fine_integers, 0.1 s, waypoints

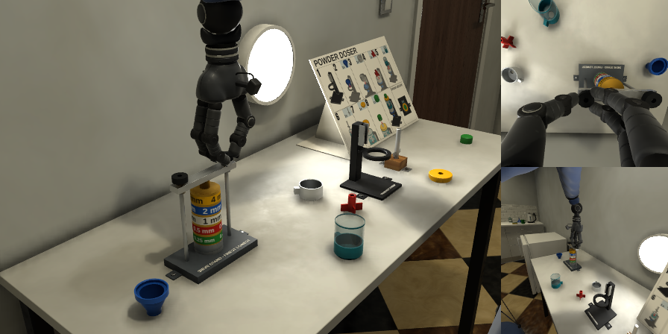R 760 -35 206, 0 0 -100, -8 100 0, 17, tips 0 -20 176, 15 19 178, -15 19 178. Base. Camera -2 564 604, 69 -60 -41, -66 -75 -2
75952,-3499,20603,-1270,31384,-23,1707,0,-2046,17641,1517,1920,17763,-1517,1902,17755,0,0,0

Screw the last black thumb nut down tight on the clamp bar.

75956,-3299,20754,7766,30464,-16,294,0,-532,17039,1517,848,17346,-1517,892,17362,2,3,2
